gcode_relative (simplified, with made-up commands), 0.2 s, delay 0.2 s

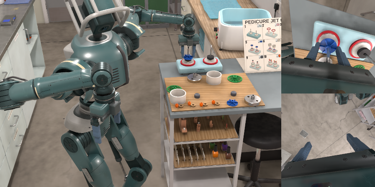R 299 -376 291, 0 0 -100, 0 100 0, 110. L 202 616 96, 0 0 -100, 85 53 0, 51. Base. Camera 873 -1181 1040, -41 74 -53, 89 46 -4

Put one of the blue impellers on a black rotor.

T2 G91 G1 X0.0 Y0.0 Z0.0 A0.0 B0.0 C0.0 S66.2
